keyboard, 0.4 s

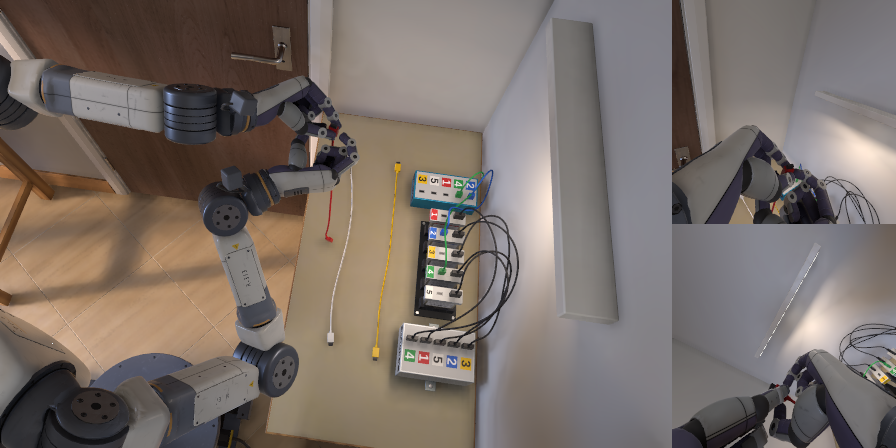R 30 690 470, 42 -15 89, 91 8 -42, 14, tips 17 25 108, 18 63 109, 7 45 63, -10 43 57, -22 41 51. L 20 679 464, 74 64 -21, -40 17 -90, 0, tips 15 -38 124, 16 -56 125, 7 -45 62, -10 -43 56, -22 -42 51. Base. Camera 2000, 4 91 40, 100 -4 0

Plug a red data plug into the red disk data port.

R> a4 f5 s8 thumb 0 5 -1 index -1 -3 0 middle 0 -1 7 ring 0 -1 4 little 1 0 2 L> thumb 0 1 0 index 0 -1 0
